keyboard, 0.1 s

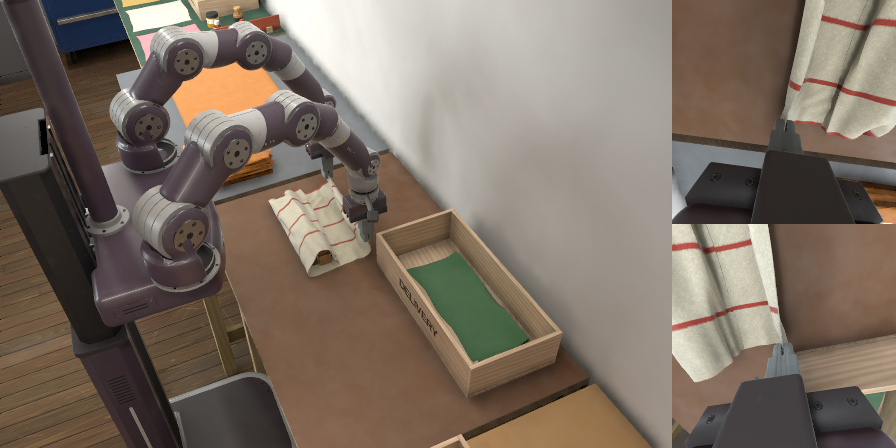R 10 1056 1149, 1 100 1, 93 -1 37, 2. L -90 1058 1414, 0 100 0, -93 1 -37, 3. Base. Camera 1923, -4 66 75, 100 6 0

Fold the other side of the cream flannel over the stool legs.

R> a12 r10 s5 x2 L> a13 r10 s5 z3
